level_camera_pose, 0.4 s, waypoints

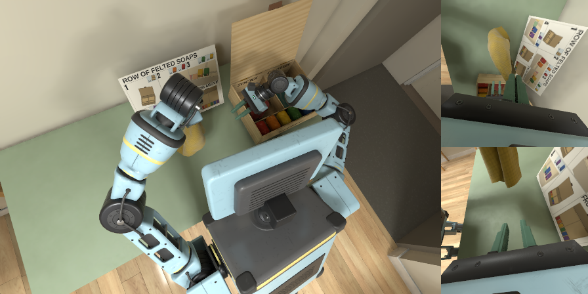R 152 850 415, -66 65 -37, -48 1 87, 25. L -38 623 310, 0 95 31, -48 -28 83, 2. Base. Camera 1868, 10 95 30, 99 -10 0
R538712354434565463452501587025 L491656328500595531452472583002 B500500500

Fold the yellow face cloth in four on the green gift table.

R538712354434565463452501588025 L491656328499595531451472582003
